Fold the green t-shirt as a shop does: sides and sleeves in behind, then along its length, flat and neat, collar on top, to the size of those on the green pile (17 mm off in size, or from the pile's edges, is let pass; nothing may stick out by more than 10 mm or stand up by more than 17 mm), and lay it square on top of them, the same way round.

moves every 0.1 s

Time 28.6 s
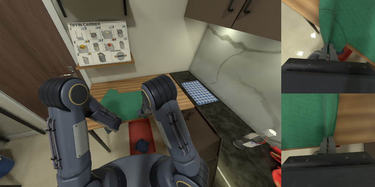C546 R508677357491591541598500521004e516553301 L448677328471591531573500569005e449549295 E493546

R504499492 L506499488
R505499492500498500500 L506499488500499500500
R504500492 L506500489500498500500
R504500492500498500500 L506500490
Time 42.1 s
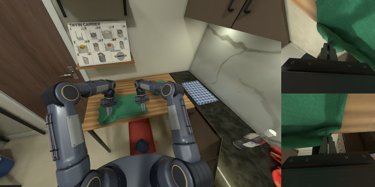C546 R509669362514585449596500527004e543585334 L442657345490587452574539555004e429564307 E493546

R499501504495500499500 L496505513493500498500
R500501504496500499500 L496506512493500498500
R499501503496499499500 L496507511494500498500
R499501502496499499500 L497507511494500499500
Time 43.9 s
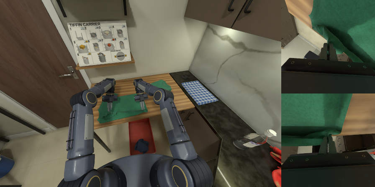C546 R507672366517578439596500527004e534600337 L438664357495577436576545547004e433590322 E493546

R500500502 L498501505499500500500
R500500502 L497501505
R501500501499500500500 L498501505
R501500501499500500511 L499501504
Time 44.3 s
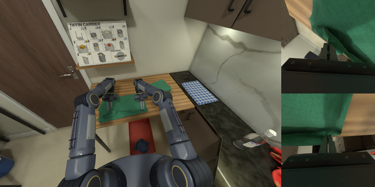C546 R507672368517577439596500527004e533602337 L437665360495576435576545547005e434594324 E493546

L500500501500500500500
hold
L500499499
hold
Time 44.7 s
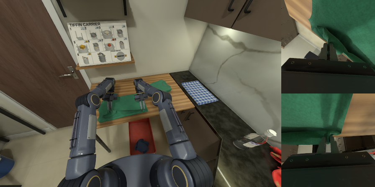C546 R507672368517577439596500527015e533603337 L437665361495576435576545547004e435595324 E493546

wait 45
R501499498500500500514
R502499499
R504499501500500500526
R506499502
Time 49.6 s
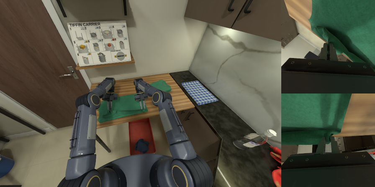C546 R508672369517577439596500527021e533603337 L437665361495576435576545547004e435596324 E493546

R506499502501500500523
R505499503
R504497504 L500499498
R502494504502500501500
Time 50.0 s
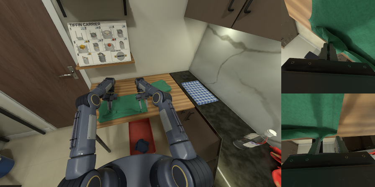C546 R510672371517578439596500527044e533605338 L437665361495576435576545547004e435595324 E493546

R500490504505500502500
R499487505508500502500
R499486507509500502500
R499484508510500503500
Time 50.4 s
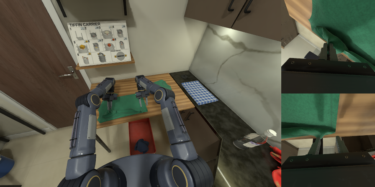C546 R510667374514584447596500527044e536597337 L437665361495576435576545547004e435595324 E493546

R499483508511500503500
R499483508510500503500
R499484508509500503500
R499486507508500502500
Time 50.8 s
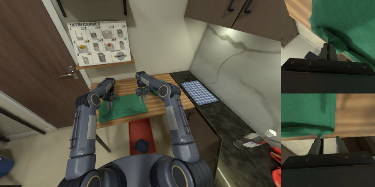C546 R509660378510591461596500527044e540586334 L437665361495576435576545547004e435595324 E493546

R500489505507500502500
R500493502
hold
hold
hold
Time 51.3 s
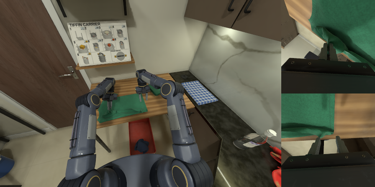C546 R509657379509594466596501527044e541582333 L437665361495576435576545547004e435595324 E493546

hold
hold
R497500497503502500497 L500500500500499500511
R493500494506504500493 L499500501500499499529
R490500491508505500500 L499501501
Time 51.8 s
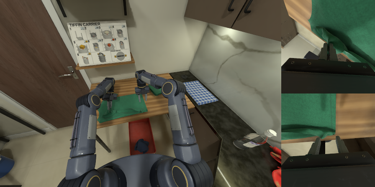C546 R507657378508596471597499523041e542579331 L437665361496576435576544548011e435596324 E493546

R488500490509505500489 L499501501500500500539
R487500489510506500500 L500500501
R486501488511507500494e503481489 L500499502
R486502488512507500500e502482489 L500498501e513506503
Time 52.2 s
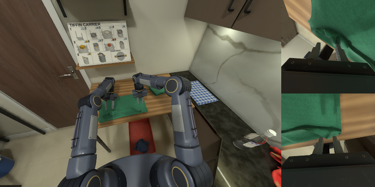C546 R501658373506599486599496513027e544570327 L436666363496576435576545548043e435599325 E493546

R484503487513507501495 L499497501e518502503
R484503487513508500500 L500494500503502499500e510490499
R483504487513509500494 L500491499507503497500e499476495
R483505487513508500500 L500488498509503495500
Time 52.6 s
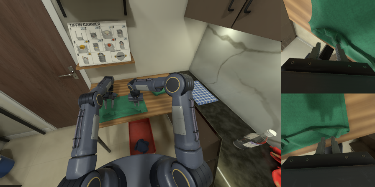C546 R494660368506600505600494500016e541562320 L436663363497580440578539548043e439593324 E493546

R484505487513508500495 L501487498511503494500
R485505486513508500500 L501487497512504493500
R485505486513507501497 L501488495513505493500
R486505487512507501500 L502489494513505493500
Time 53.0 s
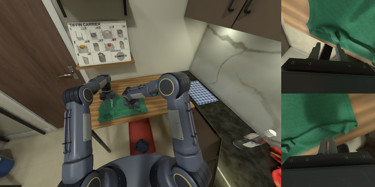C546 R487663363506597523599496488007e532556313 L437658362502589455585522548043e434577317 E493546

R487506489511507500500 L503490493513505493500
R488506490510507500500 L504492492512504493500
R489506490510506500494 L504493491511504493500
R491506491509505500500 L503494491510504494500
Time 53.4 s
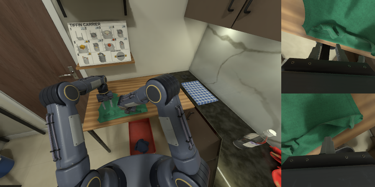C546 R482666359510592537597499478000e520554306 L438655359509595471589505544043e429564307 E493546

R492504492507504500500 L503496492508503496500
R496502495 L502498495504501498500
R499500498501501500500
hold
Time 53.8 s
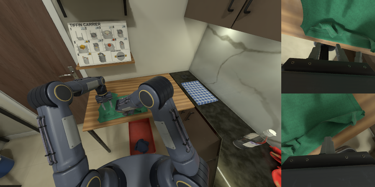C546 R480667357511591541597500474000e514554302 L438655358512596476590500543043e426560303 E493546

hold
R507507505500505500500 L500499498501501500500
R513514511500509500500 L500500498502502500497
R516517514500511500500 L499501498502502500500
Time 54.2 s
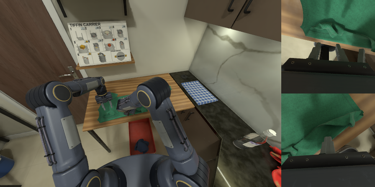C546 R483671361515591539594500466000e513557304 L438655357511597478591499541043e426559302 E493546

R515516513501510500500 L499501498502502501500
R514512510501507500500 L499501497503503501500
R512507507 L498501497503503501497
R511505506 L498501497503503500500
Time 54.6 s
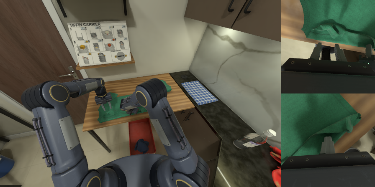C546 R489676365518590539591500458000e512561307 L437656357509598481593498538037e425558301 E493546

R511505505 L498501497503503500500
R512503505499500501500 L498501497503503501500
R513501505 L498501496503503501496
R514500505499499501500 L498502497503504501500
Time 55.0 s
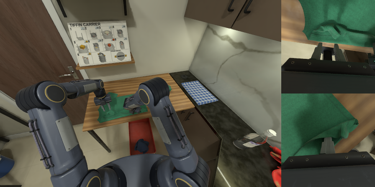C546 R494678368517591538591500458000e514561310 L436657355508599485594497533033e424556298 E493546

R514500504498499501500 L498502496503504500500
R514500504498500501500 L498502496504504500500
R514499505 L497502496504504501496
R514499505499500500500 L497502497504504501500
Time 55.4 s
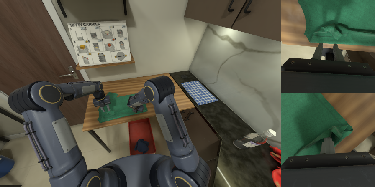C546 R499678370516592536591500459000e519561312 L434658354506599490596497527029e423555296 E493546

R514500505498500501500 L497502497504504501497
R512500506495499502500 L498502496504504500500
R510500507492498503500 L498502496504504500500
R509501507491497504500 L497502496503504501500
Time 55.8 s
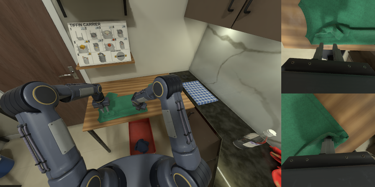C546 R504678373512595528592500461000e528562317 L433659353506600495598495521026e422553294 E493546

R509501508491497504500 L497502496503505501495
R509500508491497504500 L497502496504505501500
R508500507491497504500 L497502496505504501500
R508501507491497504500 L497502496504504501500
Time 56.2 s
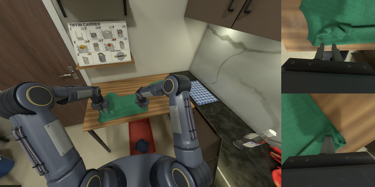C546 R508678377506599514594500465000e540566324 L431661352504600501599496513021e421552291 E493546

R508501507491498504500 L497502496504504500495
R506500507491498503500 L497502496504504500500
R504500508491497503500 L497502496504505501500
R503500508491497503500 L498502496504505501500
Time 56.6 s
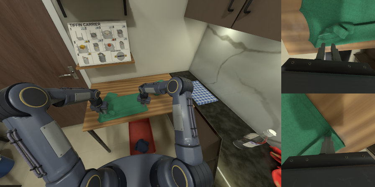C546 R510679380501600501595500469000e547573329 L430662350503600506600496506016e420551289 E493546

R504500508491497503500 L497502496504504500496
R503499508491497503500 L497502496504504500500
R503499508491497503500 L497502497504504501497
R503499508491497503500 L497502497504504501500
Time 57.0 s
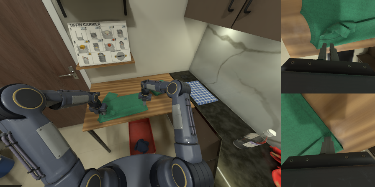C546 R511679384496599487596500473000e549581333 L428663349503599512600497500009e418550286 E493546

R503500508491498503500 L498502496503504501500
R502499509492497502500 L498502496503504501500
R500499509494496501500 L497502496504504500500
R500499508494496501500 L497501496504504500500
